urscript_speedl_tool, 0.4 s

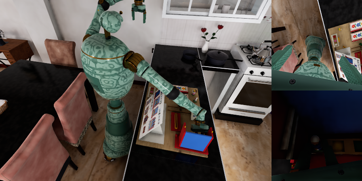R 458 1009 544, -3 74 -68, -100 -1 3, 27. L 24 417 1342, 3 100 3, 75 0 -66, 110. Base. Camera 1071, 0 68 74, 100 1 0

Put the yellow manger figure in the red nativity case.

speedl(in_tool([-0.004, 0.000, -0.180, 0.02, 0.01, -0.01]), a=5) # right
rq_move(192) # right
speedl(in_tool([0.000, 0.000, 0.000, 0.00, 0.00, 0.00]), a=5) # left
rq_move(0) # left
set_base([0.000, 0.000, 0.000])
